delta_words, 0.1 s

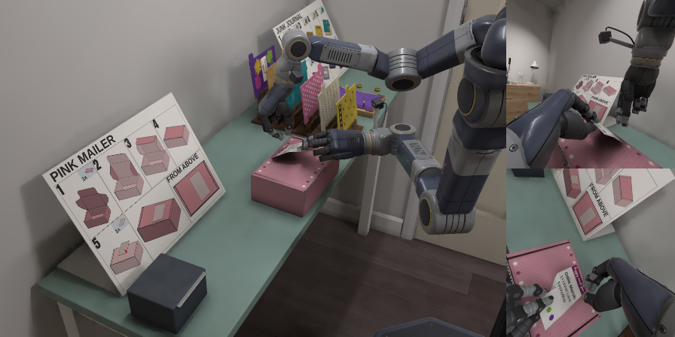R 77 674 1182, 38 93 -2, -92 37 -8, 6, tips 15 36 124, 24 57 125, 6 57 125, -10 40 66, -21 39 59. L 137 675 1120, -82 45 36, 57 53 63, 0, tips 14 -42 124, 24 -48 125, 7 -55 126, -10 -41 63, -21 -40 57. Base. Camera 815, 0 56 83, 100 1 0

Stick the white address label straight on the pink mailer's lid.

R right 1 down 14 near 14 open 1t500500500i500500500m500500500r500500500l500500500 L down 9 near 1t502495499i499503499m500503498r500500497l500500499 B500500500
